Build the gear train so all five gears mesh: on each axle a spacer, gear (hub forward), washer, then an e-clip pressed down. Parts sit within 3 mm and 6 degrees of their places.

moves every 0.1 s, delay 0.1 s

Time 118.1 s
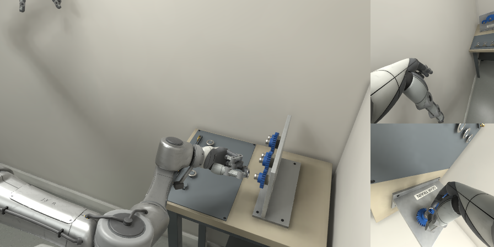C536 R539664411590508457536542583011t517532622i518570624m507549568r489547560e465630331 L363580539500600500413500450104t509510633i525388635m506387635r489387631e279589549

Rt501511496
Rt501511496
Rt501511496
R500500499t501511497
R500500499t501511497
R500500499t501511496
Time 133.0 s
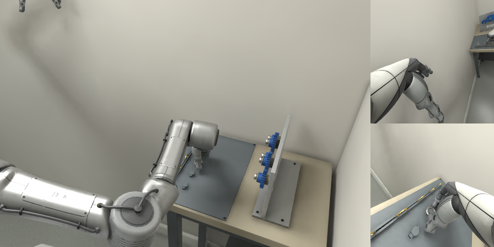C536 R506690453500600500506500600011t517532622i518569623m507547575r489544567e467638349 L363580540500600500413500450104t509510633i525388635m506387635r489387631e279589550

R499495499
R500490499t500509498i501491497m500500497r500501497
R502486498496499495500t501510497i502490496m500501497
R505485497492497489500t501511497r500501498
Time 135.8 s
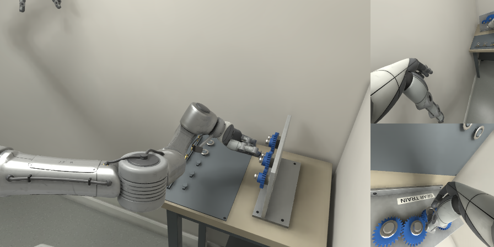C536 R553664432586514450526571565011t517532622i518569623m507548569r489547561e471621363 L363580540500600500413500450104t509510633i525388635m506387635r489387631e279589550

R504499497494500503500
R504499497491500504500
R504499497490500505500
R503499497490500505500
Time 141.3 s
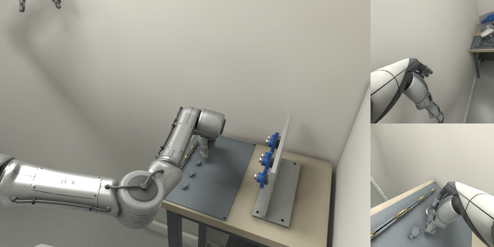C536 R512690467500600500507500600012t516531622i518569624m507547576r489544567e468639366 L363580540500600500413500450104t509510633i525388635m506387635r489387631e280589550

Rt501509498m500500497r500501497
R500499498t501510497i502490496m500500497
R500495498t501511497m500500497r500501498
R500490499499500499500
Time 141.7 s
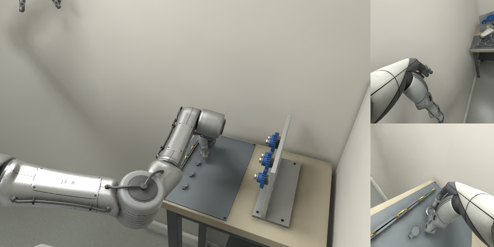C536 R512690467500600500507500600012t516531622i518569624m507547572r489545564e468639366 L363580540500600500413500450104t509510633i525388635m506387635r489387631e280589550

R501485498496499495500t501511497i502489495m500501498r500501498
R504483497493497489500
R508481494488496483500
R514480492485496478500t501511497m500501499r500501499
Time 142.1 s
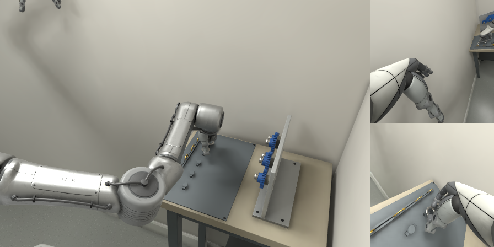C536 R513685466507600495505505600012t516531622i519569624m507548569r489546562e469636366 L363580540500600500413500450104t509510633i525388635m506387635r489387631e280589550

R519478489483495475500
R524477486482495475500
R527477484482495475500
R530477483483495475500
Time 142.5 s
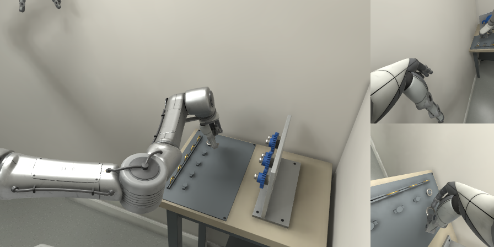C536 R522677461539589475504526597012t516531623i519569624m507549568r489547561e470627369 L363580540500600500413500450104t509510633i525388635m506387635r489387631e280589550

R532479482483495475500
R533480481483495474500
R532482481482495474500e501489505
R531484482482495475500e500493504
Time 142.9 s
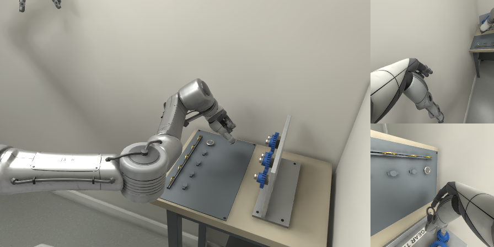C536 R536667454568561460510546588012t516531623i519569624m507549568r489547561e471622370 L363580540500600500413500450104t509510633i525388635m506387635r489387631e280589550

R529487483483495475500
R526491484484495476500
R522494486486496479500
R517496489489497484500
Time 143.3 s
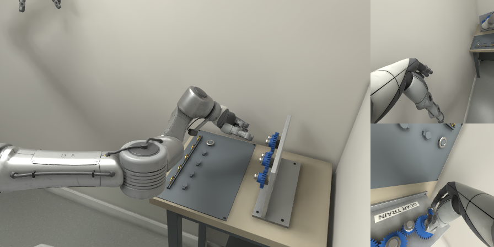C536 R549660447586524455523561576012t516531623i519569624m507549568r489547561e471620371 L363580540500600500413500450104t509510633i525388635m506387635r489387631e280589550

R509499494493498491500
R503499497
hold
hold
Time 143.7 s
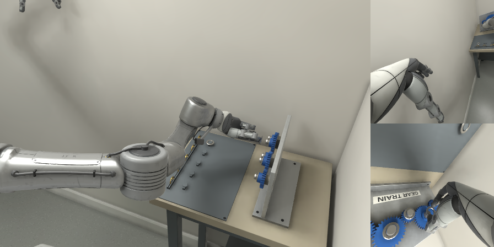C536 R554659445590506456530565570012t516531623i519569624m507549568r489547561e471622371 L363580540500600500413500450104t509510633i525388635m506387635r489387631e280589550

R505501496499498496500
R510502494498496493500
R510502493498497494500
R506500495499499498500
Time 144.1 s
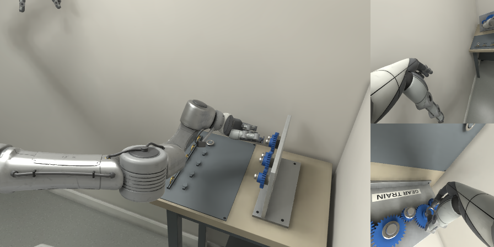C536 R556659444591501458532564570012t516531623i519569624m507549568r489547561e471623370 L363580540500600500413500450104t509510633i525388635m506387635r489387631e280589550

R504499496496500501500
R504499497493500503500
R505499496491500504500t500509497i501489496
R504497494490500505500t500504499
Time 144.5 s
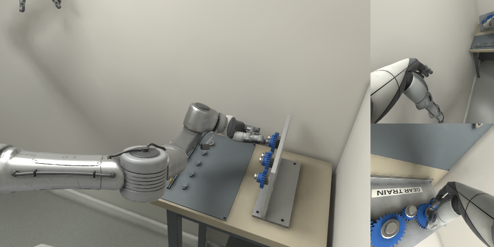C536 R559659443591498459531568566002t518540620i519566622m507549568r489547561e471623371 L363580540500600500413500450104t509510633i525388635m506387635r489387631e279589550

R504496493490500505500t499501501i501494499
R504496493491500504500t498497502i500497500
R504496493494501502500t498495502i500498500m500499501r500500501
Rt498494502i500498500r500499501
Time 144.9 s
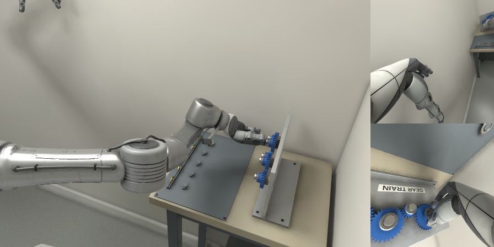C536 R559660444592499461525579557000t519543619i519564622m507549568r489547561e471620374 L363580540500600500413500450104t509510633i525388635m506387635r489387631e279589550

Rt498493503i500499501m500499502r500499502
Rt498493503m500499503r500499503
Rt498492503i500500501m500499504r500499504
R501497495m500500504r500499504
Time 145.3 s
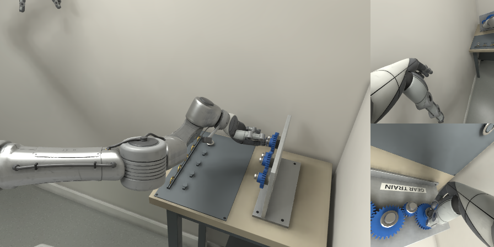C536 R559659443592499460525580554000t518542619i519565623m507548570r489545563e471620375 L363580540500600500413500450104t509510633i525388635m506387635r489387631e279589550

R498497497m500500504r500499503
R495498499t499495502i500498499
R492498500t499497502i500499499m500500502r500499505
R490498502m500500502e499497501
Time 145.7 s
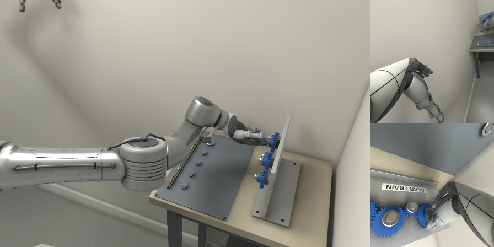C536 R558659443591499459525580554005t517536621i518568624m507547575r489544567e471620375 L363580539500600500413500450104t509510633i525388635m506387635r489387631e280589550

R491498502501500500500m500500502
R495499501i500499500m500500502
Rm500500502
Rm500500502
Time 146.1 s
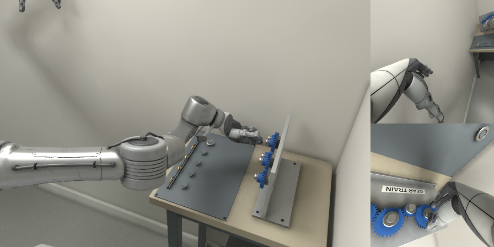C536 R555659444591499460525580555006t517535622i518567623m507547578r489543572e471619375 L363580540500600500413500450104t509510633i525388635m506387635r489387631e280589550

Rm500500502
hold
hold
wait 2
R500502500506501501500
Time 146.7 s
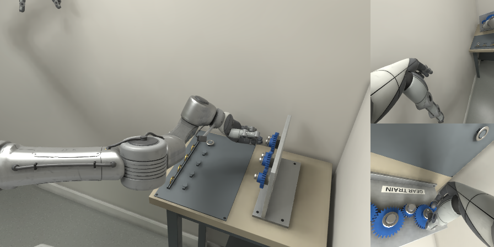C536 R555659444591499460525580555006t517535622i518566623m507547580r489543572e471619375 L363580540500600500413500450104t509510633i525388635m506387635r489387631e280589550

R501505503513503502500
R502511506521505502500
R502516509526506503500
R503521511528506503500
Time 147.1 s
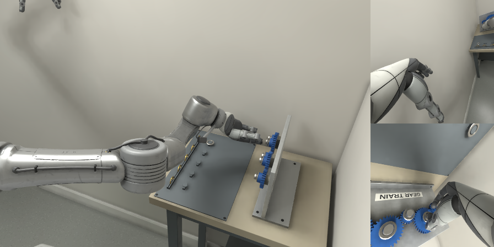C536 R556662446590508456526570566006t517535622i518566623m507547580r489543572e471622375 L363580540500600500413500450104t509510633i525388635m506387635r489387631e280589550

R504523512529506503500
R505524512529507503500
R504524512529507503500
R504522510529506503500
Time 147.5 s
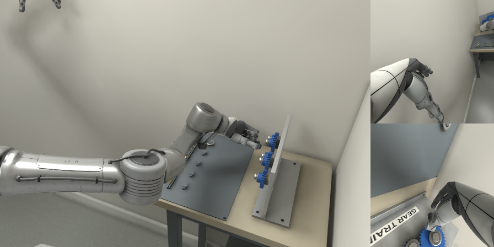C536 R557672451584530455531540586005t517535622i518566623m507547580r489543572e469632376 L363580540500600500413500450104t509510633i525388635m506387635r489387631e280589550

R503520508528505503500e494523501
R503514505524505502500
R501509504518504502500
R500504501510502501500
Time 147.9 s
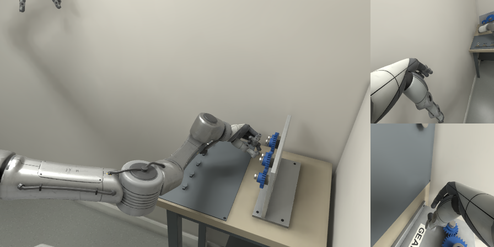C536 R559681456579550463538508592005t517535622i518566623m507547580r489543572e466641376 L363580540500600500413500450104t509510633i525388635m506387635r489387631e280589550

hold
hold
hold
hold
Rt500503501i500504502m500500501
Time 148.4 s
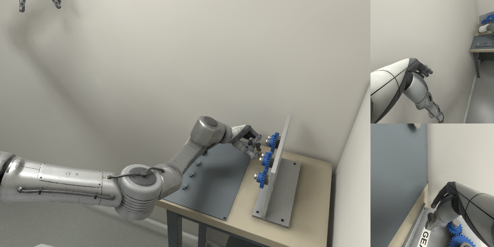C536 R559682456577553466540500592005t517535622i518566623m507547580r489543572e465643375 L363580540500600500413500450104t509510633i525388635m506387635r489387631e280589550

Rt503518502i498526507m499501515r500499507
Rt508544496i502559501m496532549r499507533
Rt511558483i509574483m497588547r495551556
Rt510548478i508552479m499608512r494606528
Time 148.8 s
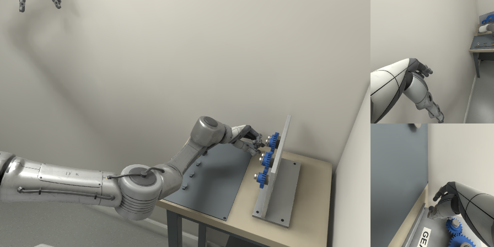C536 R559682456578553466540500592006t522566624i518613629m504563621r487545597e465643375 L363580540500600500413500450104t509510633i525388635m506387635r489387631e280589550

Ri508523485m502577482r495595499
Ri504509491r495551480
Rt501502497i502502499m500510492
Rt499495501i495477518m499486506r499492506
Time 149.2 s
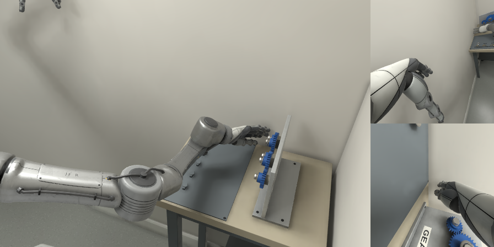C536 R559682455577553466541500591032t530603603i528651609m505652623r483650612e465643375 L363580539500600500413500450104t509510633i525388635m506387635r489387631e280589550

Rt497480500i491443529m499435510r502450519
Rt494461492i492417522m501401478r505407496
Rt494453484i497429505m502422452r507412454
Rt497471483m502467456r505452448
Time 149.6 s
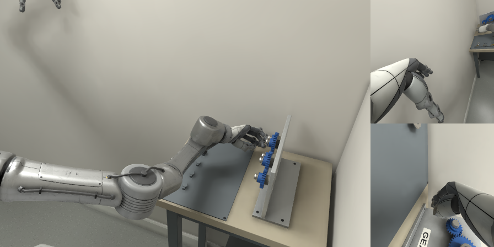C536 R559682457578553466540500592000t524570605i517585639m505562616r485569620e465643376 L363580540500600500413500450104t509510633i525388635m506387635r489387631e280589550

Rt499489487i501480496m501494481r502489470
Rt500498494m501498493r500498492
Rt500499496i500499500m500500495r500500494
R502499499t500500496m500500496r500501495
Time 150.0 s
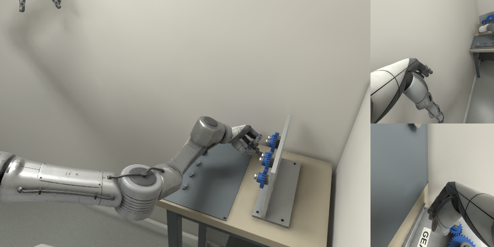C536 R559682456578553466540500592000t522548590i518552635m507547583r489542576e465643375 L363580540500600500413500450104t509510633i525388635m506387635r489387631e280589550

R506499500t500500498i500499500
R512499501t500500499
R518499502
R522500503i500501500
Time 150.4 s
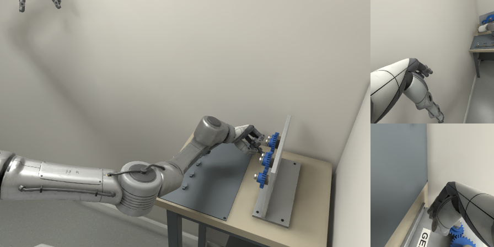C536 R563682457577553466540500592000t523548587i519551634m507547580r489543572e465643378 L363580540500600500413500450104t509510633i525388635m506387635r489387631e280589550

R523500503
R520503502
R516503500
R509504499i500502501
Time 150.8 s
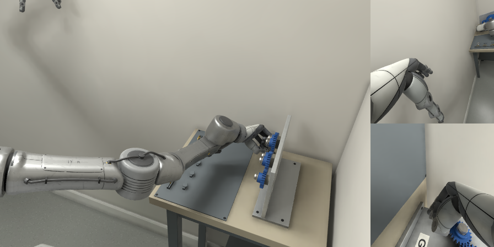C536 R572684458577553466540500592000t522548587i519550634m507547580r489543572e463642389 L363580540500600500413500450104t509510633i525388635m506387635r489387631e280589550

R503501498
hold
hold
Ri499501500
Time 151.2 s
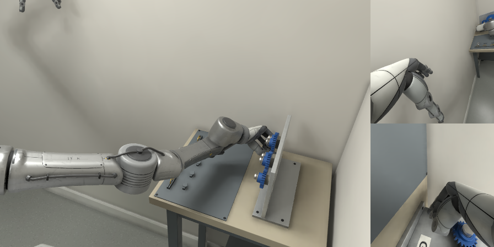C536 R574684458577553466540500592000t523548587i519551634m507547580r489543572e461642394 L363580540500600500413500450104t509510633i525388635m506387635r489387631e280589550

hold
R498499497
hold
hold
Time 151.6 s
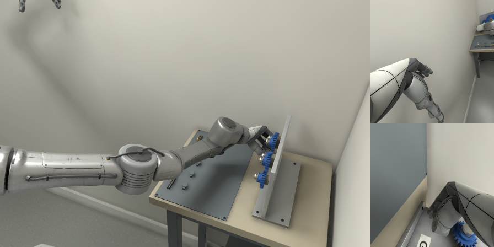C536 R574685458578553466540500592000t522548587i519550634m507547580r489543572e461642394 L363580540500600500413500450104t509510633i525388635m506387635r489387631e280589550

hold
hold
R498502499501500500500
R498506499
R498507499
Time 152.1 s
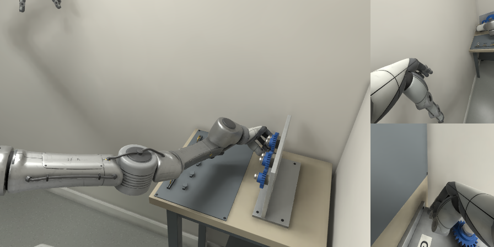C536 R573685458577554466540500592000t522548587i519550634m507547580r489543572e461642393 L363580540500600500413500450104t509510633i525388635m506387635r489387631e280589550

R499505498
hold
R497500498
R491501502
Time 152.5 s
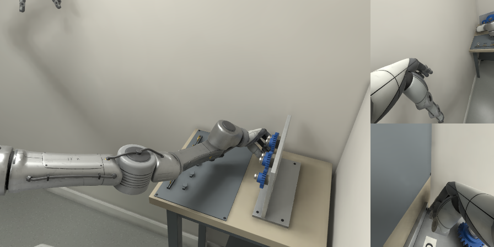C536 R574687458578554466540499592000t522548587i519550634m507547580r489543572e460644395 L363580540500600500413500450104t509510633i525388635m506387635r489387631e280589550

R485503504
R481504505
R480504505
R480505506
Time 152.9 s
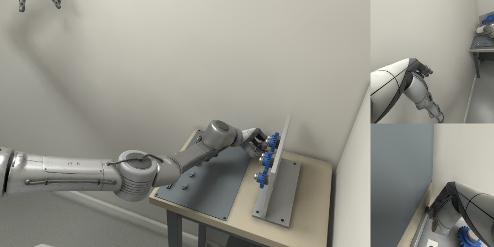C536 R568689461578553467540499592000t522548587i519550634m507547580r489543572e461645391 L363580540500600500413500450104t509510633i525388635m506387635r489387631e280589550

R483504506
R489500504
R494495501
R496492499
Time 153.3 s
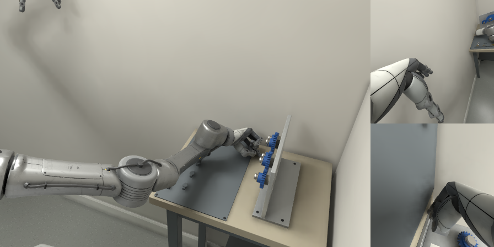C536 R562690463578553466540499592000t522548587i519550634m507547580r489543572e461648388 L363580540500600500413500450104t509510633i525388635m506387635r489387631e280589550

R493490501
R488490504e503494497
R484491505
R488494503
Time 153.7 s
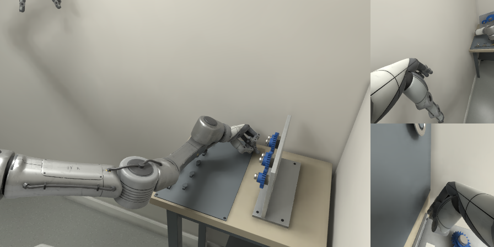C536 R559687465578553467540499592000t522548587i519550634m507547580r489543572e462646386 L363580540500600500413500450104t509510633i525388635m506387635r489387631e280589550

R494497501
hold
hold
hold
hold
